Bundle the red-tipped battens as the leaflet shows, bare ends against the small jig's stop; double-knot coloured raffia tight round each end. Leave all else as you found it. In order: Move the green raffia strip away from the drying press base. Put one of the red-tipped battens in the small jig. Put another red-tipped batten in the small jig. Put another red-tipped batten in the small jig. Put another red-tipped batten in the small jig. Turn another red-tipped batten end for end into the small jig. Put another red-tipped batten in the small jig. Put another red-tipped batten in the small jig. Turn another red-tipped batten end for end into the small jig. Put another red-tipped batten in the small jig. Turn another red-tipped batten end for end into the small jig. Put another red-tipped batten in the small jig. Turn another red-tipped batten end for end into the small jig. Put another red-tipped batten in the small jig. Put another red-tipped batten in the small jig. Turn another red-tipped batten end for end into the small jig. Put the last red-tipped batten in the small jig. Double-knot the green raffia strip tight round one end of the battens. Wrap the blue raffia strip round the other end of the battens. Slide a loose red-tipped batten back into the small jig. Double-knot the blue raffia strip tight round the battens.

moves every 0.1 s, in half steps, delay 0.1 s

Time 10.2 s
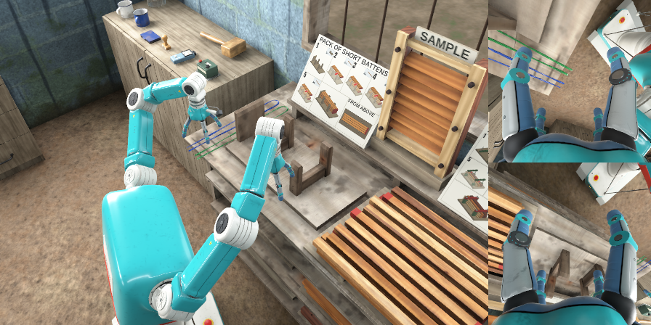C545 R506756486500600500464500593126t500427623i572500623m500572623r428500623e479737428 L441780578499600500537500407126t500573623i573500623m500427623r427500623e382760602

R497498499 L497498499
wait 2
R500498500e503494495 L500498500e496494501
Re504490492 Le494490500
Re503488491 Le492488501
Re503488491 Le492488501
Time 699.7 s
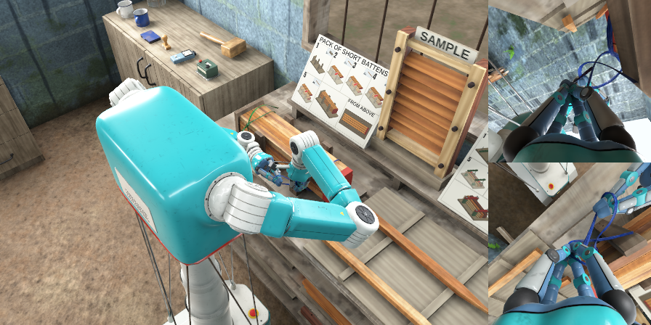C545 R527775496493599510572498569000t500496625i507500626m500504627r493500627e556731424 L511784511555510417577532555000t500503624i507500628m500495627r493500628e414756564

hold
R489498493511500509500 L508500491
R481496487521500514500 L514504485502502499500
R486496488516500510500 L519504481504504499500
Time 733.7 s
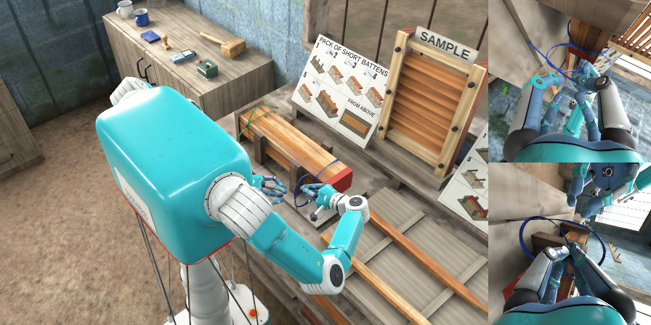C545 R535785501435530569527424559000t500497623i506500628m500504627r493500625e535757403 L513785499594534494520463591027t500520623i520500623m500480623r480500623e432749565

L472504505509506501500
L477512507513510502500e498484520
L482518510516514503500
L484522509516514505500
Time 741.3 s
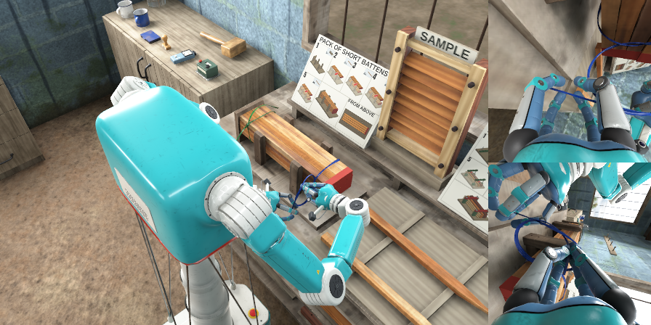C545 R535777496436524573536425556000t500497623i506500628m500504627r493500625e534756395 L523806495585553496541440569022t500518623i518500623m500482623r483500623e447746555

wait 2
L498498501
hold
Lt500496500i496500500m500504500r504500500
Lt500495500i495500500r505500500
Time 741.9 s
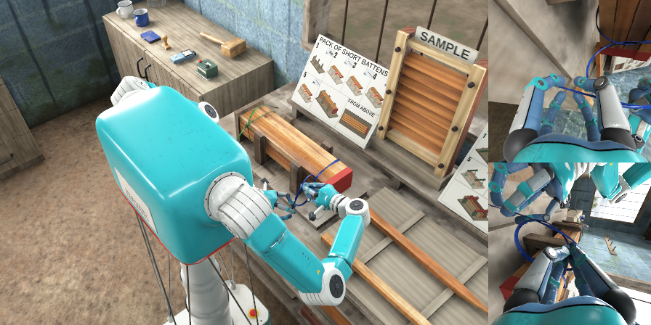C545 R535777496436524573536425556000t500497623i506500628m500504627r493500625e534756395 L521805495585553496541440569022t500518623i518500623m500482623r483500623e446746556

L500498500t500495500i495500500m500505500
Lt500495500i495500500m500505500r505500500
Lt500495500i495500500m500505500r505500500
Lt500495500i494500500m500505500r505500500
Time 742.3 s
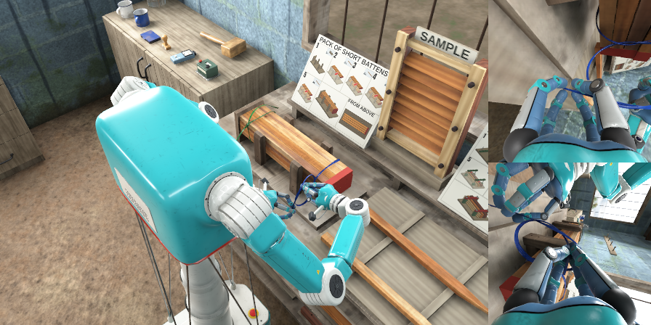C545 R535777496436524573536425556000t500497623i506500628m500504627r493500625e534756395 L521805495585553496541440569012t500512623i513500623m500487623r487500623e446746556

Lt500495500i494500500m500505500r505500500
Lt500495500i494500500m500505500r506500500
Lt500495500i492500500m500506500r506500500
Lt500494499i491500500m500508500r508500501
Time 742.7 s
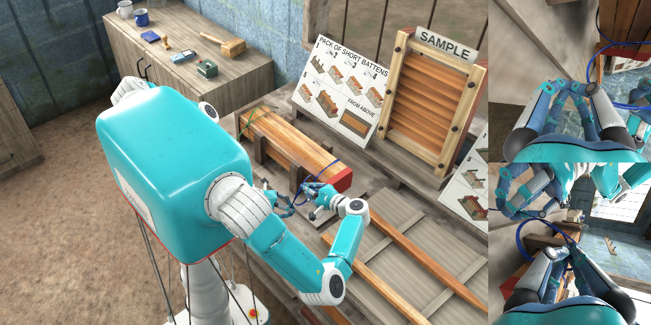C545 R535777496436524573536425556000t500497623i506500628m500504627r493500625e534756395 L521805495585553496541440569003t500507624i509500625m500491624r492500624e446746556

Lt500493499i489500499m500509500r509500500
Lt500494498m500511499r509500499
Lt500486492i476500489m500521488r522500489
Lt500477484i462500475m500536476r537500476
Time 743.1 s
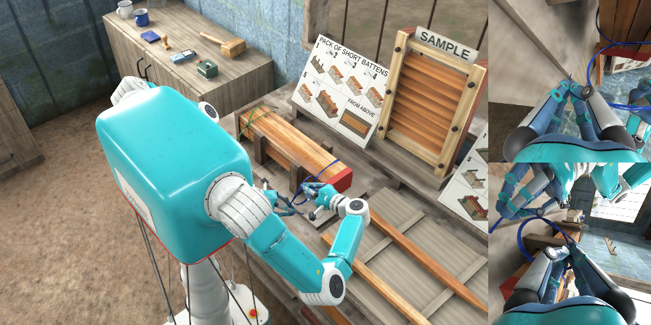C545 R535777496436524573536425556000t500497623i506500628m500504627r493500625e534756395 L521805495585553496541440569000t500505625i508500628m500492628r493500628e446746556

Lt500472478i454500463m500544464r545500464
Lm500542465r544500464
hold
hold
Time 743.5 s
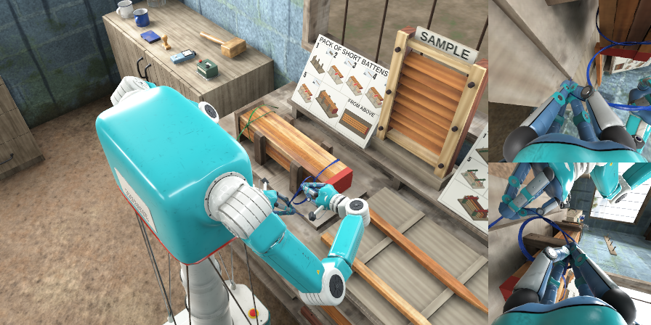C545 R535777496436524573536425556000t500497623i506500628m500504627r493500625e534756395 L521805495585553496541440569000t500504625i505500627m500495627r495500627e446746556

hold
hold
hold
R505478509496502499500t500524482i457500465m500460467r536500468 L496500495501492508500t500469473i451500454m500546455r548500454
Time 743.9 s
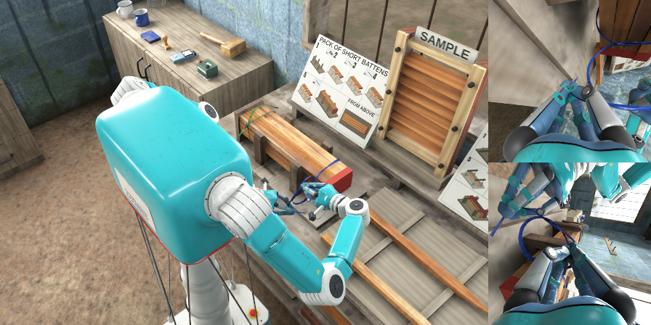C545 R535777496436524573536425556000t500497623i506500628m500504627r493500625e534756395 L521805495585553496541440569000t500504625i505500628m500495627r495500627e446746556

R511458515494504500500t500529476i451500453m500454455r541500458 L494504489501486516500t500468472i450500452m500547453r549500452e520498479
R514452518496504499500t500529474i451500451m500454453r541500456 L493504485500484521500i450500451m500547452
R512452519495504497500t500529475 L491506486499482521500
R512452519495504497500 L486506483498482520500
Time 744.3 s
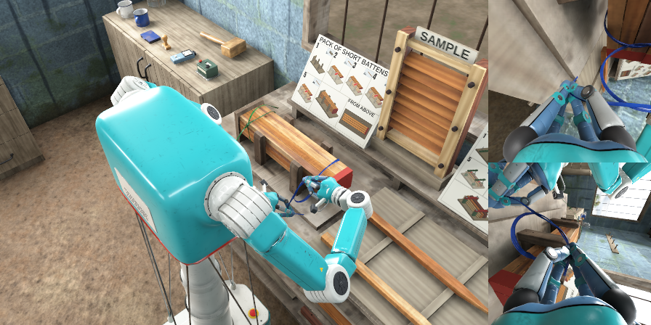C545 R537771499438527573537427558000t500497623i506500628m500504627r494500625e537754396 L520806493579561503541444572000t500504624i505500628m500495627r495500627e449746552

R512452519493504498500 L483508480498482520500
R517456522493502498500 L483508478496482520500
R520460523492502496500 L483510480496482520500
R523464526490502495500 L482510483496482520500
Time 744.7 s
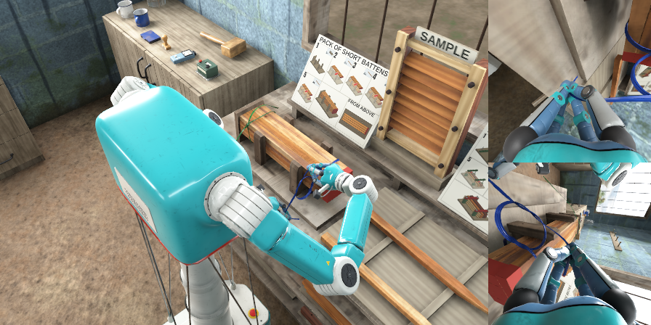C545 R540761504440531573537429560000t500497623i506500628m500504627r494500625e543749399 L517808490568573512538452579000t500504624i505500628m500495627r495500627e451748546

R524466530490500495500 L482508483495484518500
R526468529490500495500 L487504487497490511500
R526468529489502493500
R526466529489502493500
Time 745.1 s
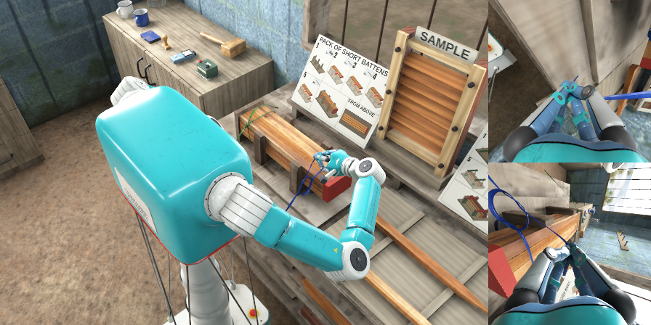C545 R546754510442539571535433565000t500497623i506500628m500504627r494500625e550743406 L513811487557581517535458584000t500504624i505500628m500495627r495500627e451750540

R529468531489502493500
R529474533489504493500
R529478533488504495500
R531482532488506495500
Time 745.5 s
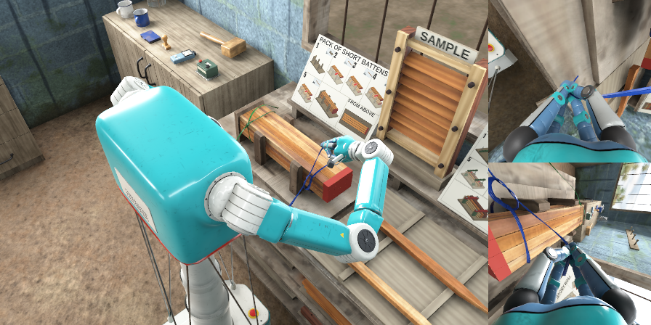C545 R553748517445548569533437570000t500497623i506500628m500504627r494500625e555735414 L513811487556581517535458584000t500504624i505500628m500495627r495500627e451750540

R534484533487508494500
R534486533487508494500
R531486532488508495500
R519490519492504496500
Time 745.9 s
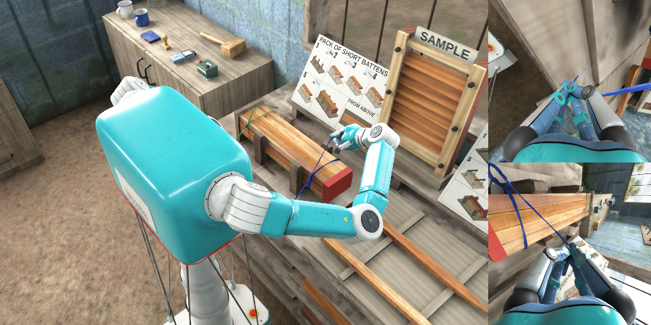C545 R561746524450556566535443574000t500497623i506500628m500504627r494500625e558728424 L513811487556581517535458584000t500504624i505500628m500495627r495500627e451750540

R504494505497502499500
R499496498
hold
hold
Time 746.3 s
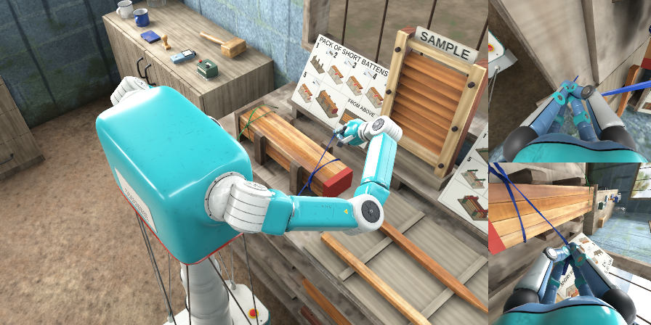C545 R563745527452559565536445576000t500497623i506500628m500504627r494500625e559725427 L513811487556581517535458584000t500504624i505500628m500495627r495500627e451750540

R504496507490510503500 L492504494497496505500
R512496511482520508500 L486512490495490512500
R513496513478522511500 L483514487495488512500
R513496513476524512500 L484512488495490512500
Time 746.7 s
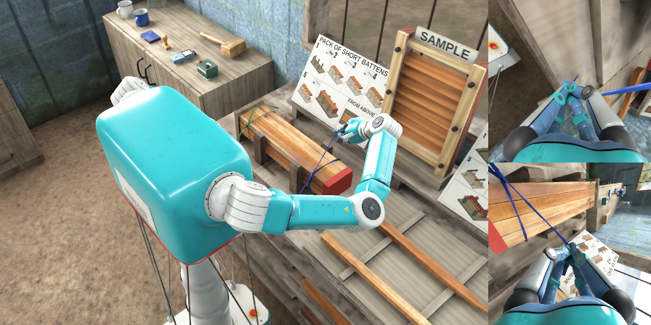C545 R565745528455562565543451576000t500497623i506500628m500504627r494500625e560723428 L511812486552584517534461586000t500504624i505500628m500495627r495500627e451751539

R513494515476524510500 L489506491
R515494514478524509500 L495500497499498503500
R515496514480524509500
R513498513478524509500e503472522
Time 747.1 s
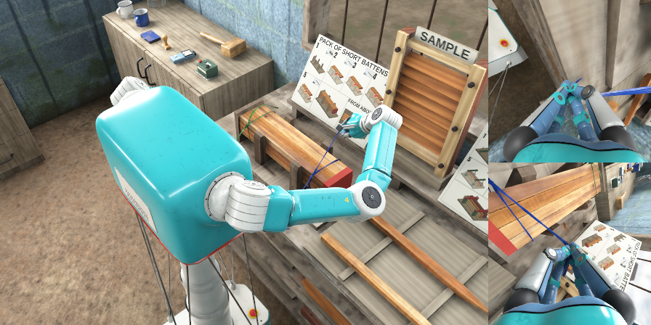C545 R568744530460568561558467575000t500498623i506500628m500504627r494500625e560718433 L509815484547587518532465588000t500504624i505500627m500495627r495500627e450752536

R513498513478524509500 L497498499
R513498513480524509500
R511500513480526509500
R512500511480526509500
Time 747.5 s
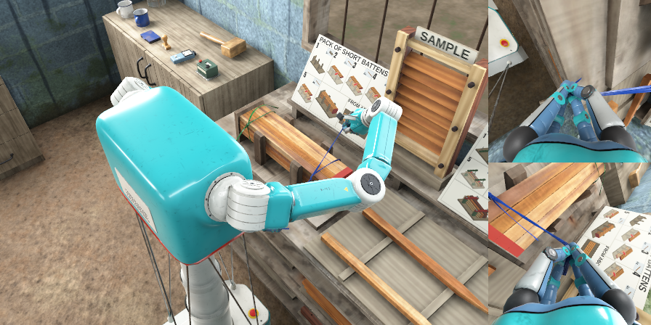C545 R572745534466576556574485565000t500498623i506500628m500504627r494500625e560713438 L509814484547587518532465588000t500504624i505500627m500495627r495500627e450752537

R512500511482526508500
R512500511483524507500
R507498508489516504500
hold
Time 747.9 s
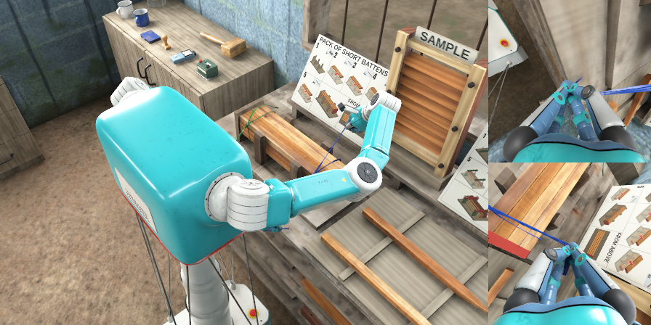C545 R575746536471581551586499551000t500498623i506500628m500504627r494500625e559709444 L509814484547587518532465588000t500504624i505500627m500495627r495500627e450752537

hold
L499498498
R500496500
R508496506 L497500497
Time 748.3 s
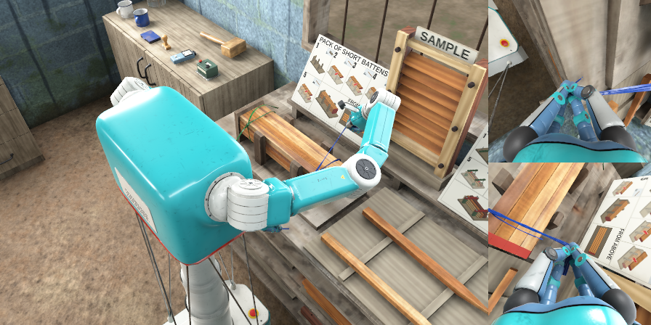C545 R575746537472582550587500549000t500498623i506500628m500504627r494500625e559708445 L509814484547587518532465588000t500504624i505500627m500495627r495500627e450752537

R514494512 L494504494
R509492510
L495500497
R500494500
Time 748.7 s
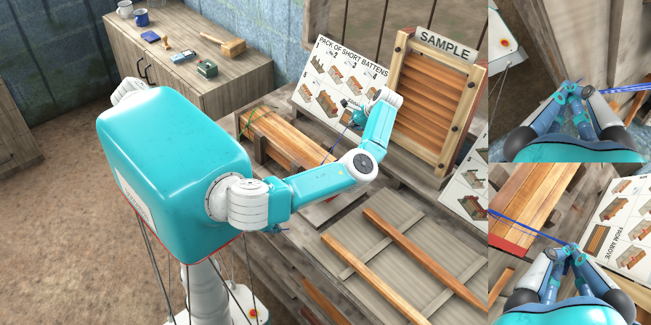C545 R577746538472582550587500549000t500498623i506500628m500504627r494500625e557707449 L509815484547587518532465588000t500504624i505500627m500495627r495500627e450753536

hold
R501494502
R506492504 L494500496
R509490508 L492502494
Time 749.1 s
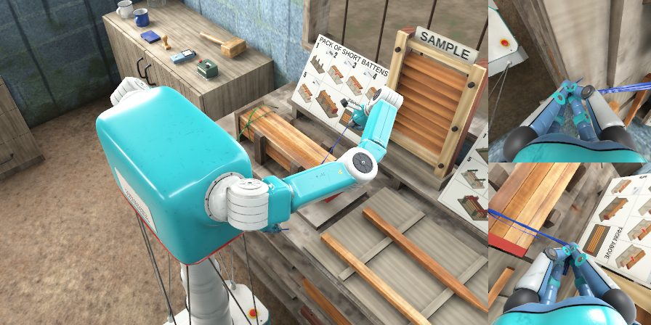C545 R578746539472582550587500549000t500498623i506500628m500504627r494500625e557706449 L509815484547587518532465588000t500504624i505500627m500495627r495500627e450753536

hold
R503490501
R502492499
hold
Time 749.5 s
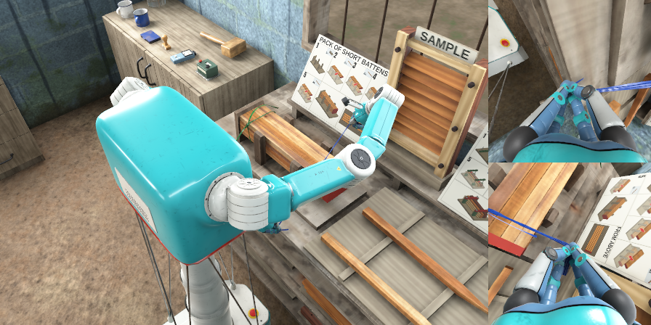C545 R579745539472582550587500549000t500498623i506500628m500504627r494500625e556705451 L508815483547587518531465588000t500504624i505500627m500495627r495500627e450753536

hold
R503490503 L494502496
R506488506 L492504494
L492504494
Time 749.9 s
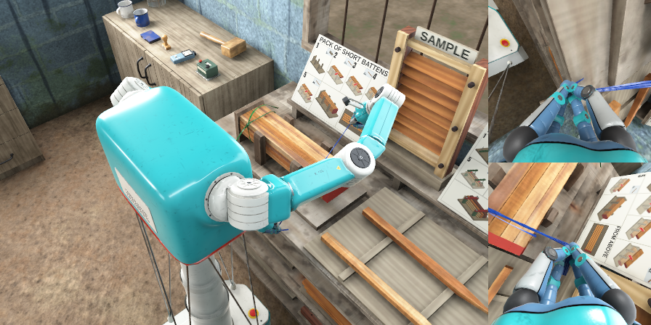C545 R579745540472582549587500549000t500498623i506500628m500504627r494500625e556705452 L508816483547586518531465588000t500504624i505500627m500495627r495500627e450753536

hold
L494502494
hold
R502490499
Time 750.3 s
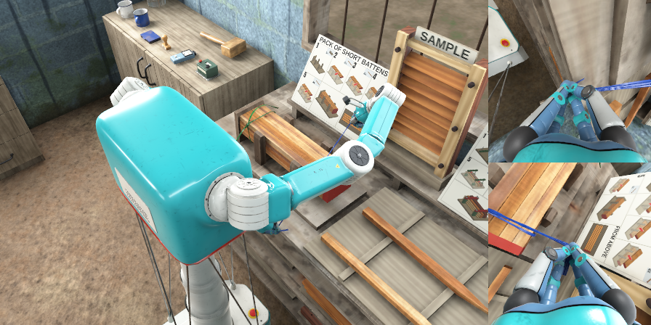C545 R579745540472582549587500549000t500498623i506500628m500504627r494500625e555704453 L508816483547586518531465588000t500504624i505500627m500495627r495500627e450753536

R505488503502506499500 L492502494
R506486504502510499500 L491504492
hold
L491504492
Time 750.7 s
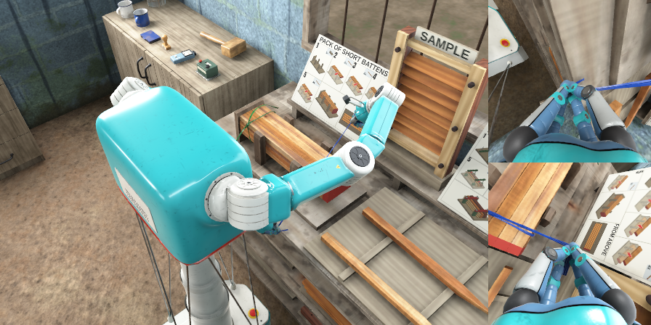C545 R580745541474582550589500546000t500497623i506500628m500504627r494500625e555704452 L508816483547586518531465588000t500504624i505500627m500495627r495500627e450753535

hold
hold
R505486503502506499500 L491504492
R506484504502510499500 L491506490
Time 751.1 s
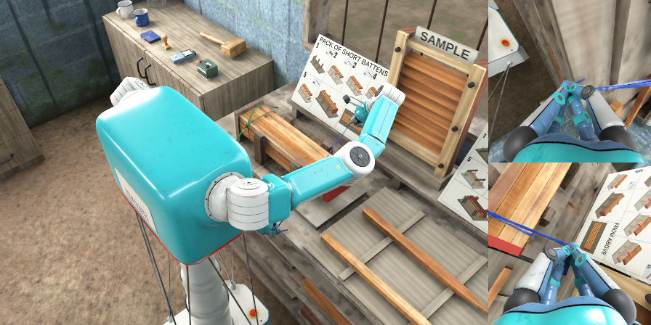C545 R580744541474582551589500545000t500497623i506500628m500504627r494500625e556704452 L507816483547586518531465588000t500504624i505500627m500495627r495500627e449753535

R506486504502508499500
hold
hold
hold
R506482504503506501500 L488506489
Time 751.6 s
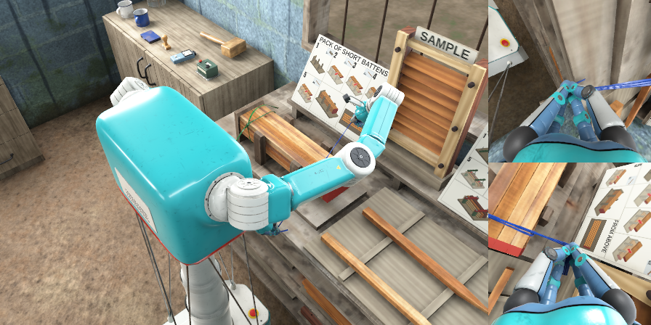C545 R580744541476583551591500542000t500497623i506500628m500504627r494500625e556704452 L507817482547586518531464588000t500504624i505500627m500495627r495500627e449753535

R508480506503510501500 L486508490
R506480506504510499500
hold
L487506487
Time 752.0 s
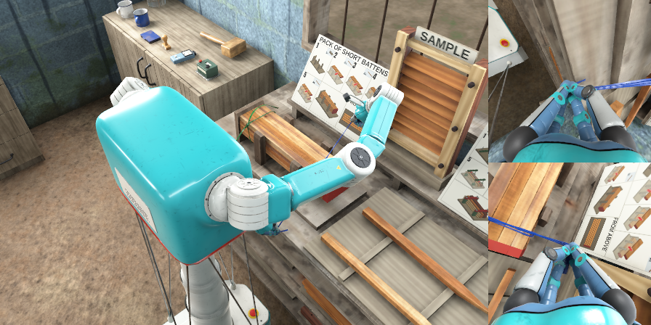C545 R580744541478583552592501538000t500497623i506500628m500504627r494500625e556704451 L507817483548586518531464588000t500504624i505500627m500495627r495500627e449754535

hold
R507482502 L488506489
R502488499 L492500494
R496496495 L497496497
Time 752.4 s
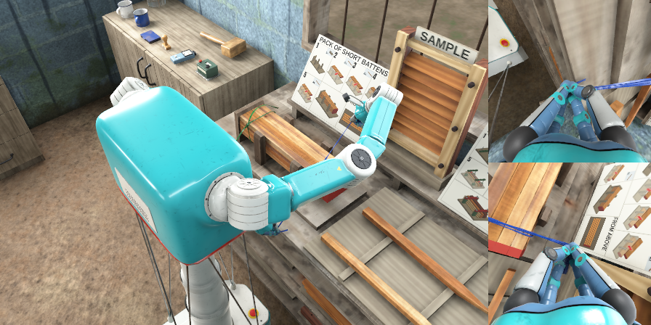C545 R580744541478583552593501538000t500497623i506500628m500504627r494500625e556705451 L507817482547586518531464588000t500504624i505500627m500495627r495500627e449754535

R493504490 L503492501
R488510489 L506488504
R491508492 L506490504
hold
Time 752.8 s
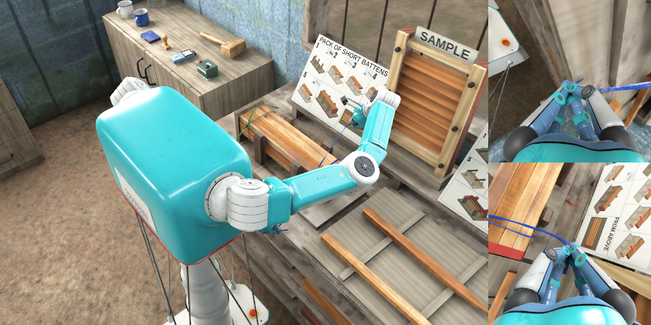C545 R579746540479582554593500537000t500497623i506500628m500504627r494500625e558708447 L508815483547587517532465588000t500504624i505500627m500495627r495500627e450753536

R497498497 L501496502
hold
hold
Rt500528476i452500453m500454454r540500458 Lt500469473i451500454m500547453r548500454
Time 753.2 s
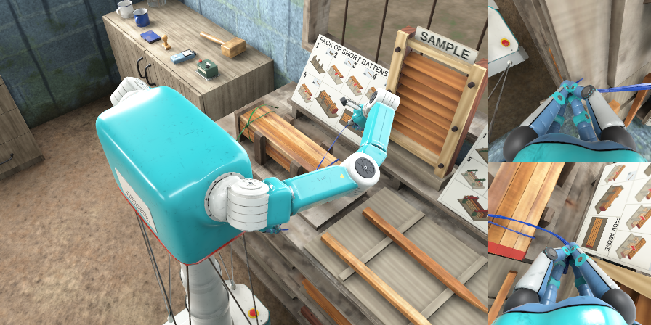C545 R579746539479582554593500537000t500497623i506500628m500504627r494500625e558708446 L508815483547587518532465588000t500504624i505500627m500495627r495500627e450753536

Rt500518485i463500469m500467472r530500472 Lt500480483i462500470m500534472r537500470
Rt500494498i487500487m500490489r504500492 Lt500504497i485500487m500511488r514500487
Rt500477502i515500497m500518497r482500498 Lt500516498i512500495m500483495r488500495
Rt500478501i523500496m500526499r481500500 Lt500521500i523500496m500477496r476500496
Rt500478501i523500496m500521499r483500501 Lt500520501i527500495m500475496r472500496
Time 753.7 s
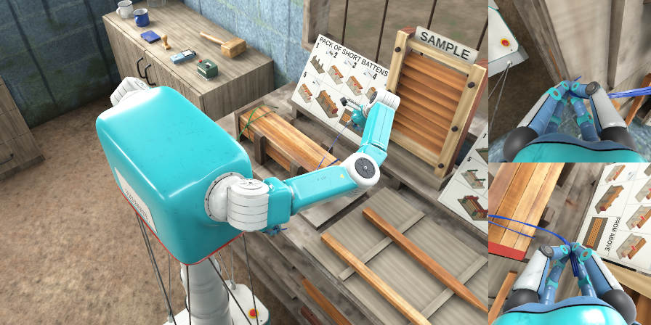C545 R579746539479582554593500537000t500492621i508500625m500506624r490500622e558708446 L508815483547587518532465588003t500508622i506500625m500492625r495500625e450753536

Rt500491500i514500499 Lt500511501i520500499m500485500r480500499
Rt500497500i505500500 Lt500504500i507500500m500495500r493500500
Lm500501501r501500501
Rt500501500 Li498500501m500502501
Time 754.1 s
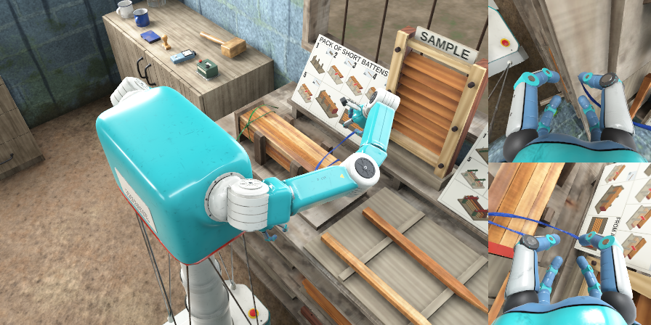C545 R579746539479582553593500537041t500472623i527500623m500526623r474500623e558708446 L508815483547587518532465588043t500527623i529500622m500471622r471500622e450753536

Rt500501500 Li498500501m500502501r502500501
hold
hold
hold
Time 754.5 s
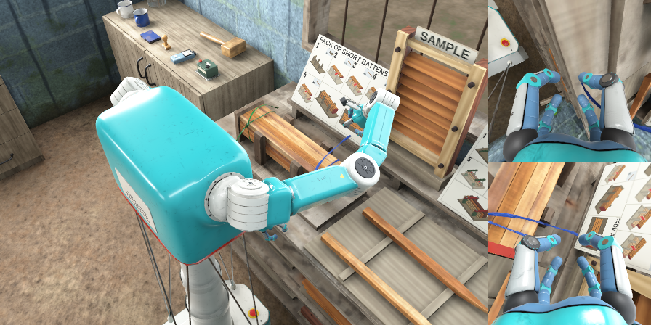C545 R579746539479582554593500537040t500473623i527500623m500526623r474500623e558708446 L508815483547587518532465588041t500527623i527500623m500473623r473500623e450753536

hold
hold
hold
hold
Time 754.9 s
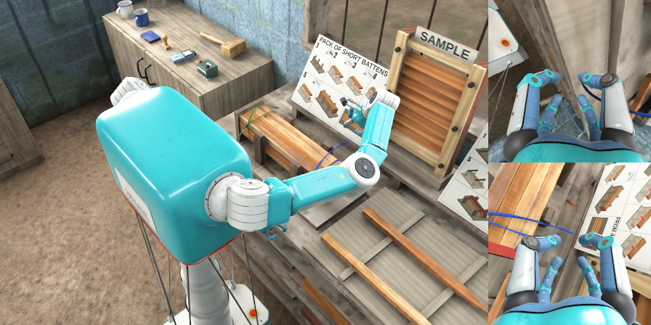C545 R579746539479582553593500537040t500473623i527500623m500526623r474500623e558708446 L508815483547587518532465588040t500527623i527500623m500473623r473500623e450753536

hold
hold
hold
hold
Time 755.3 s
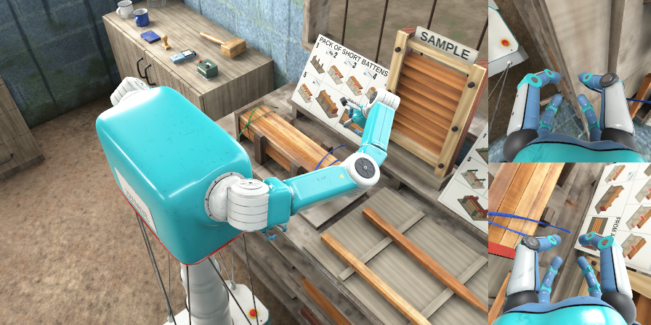C545 R579746539479582554593500537040t500473623i527500623m500526623r474500623e558708446 L508815483547587518532465588040t500527623i527500623m500473623r473500623e450753536

hold
hold
hold
hold
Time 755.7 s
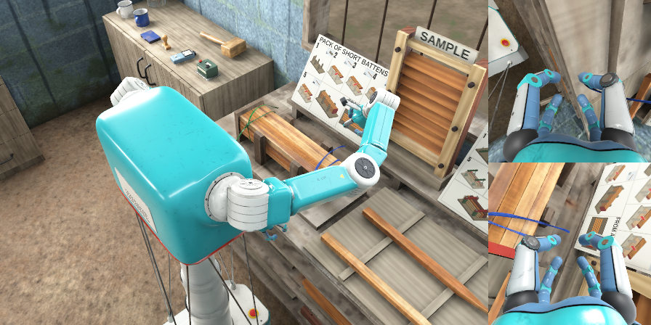C545 R579746539479582554593500537040t500473623i527500623m500526623r474500623e558708446 L508815483547587518532465588040t500527623i527500623m500473623r473500623e450753536

hold
hold
hold
hold
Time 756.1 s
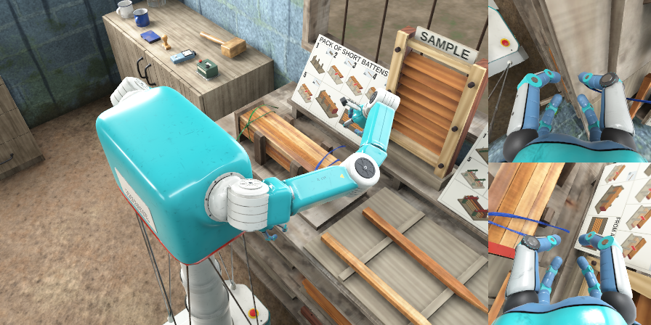C545 R579746539479582554593500537040t500473623i527500623m500526623r474500623e558708446 L508815483547587518532465588040t500527623i527500623m500473623r473500623e450753536

hold
R506498467506488494500 L477476488
R515498434513476489500 L458452480
R518498419517472488500e529522413 L456440487502498499500
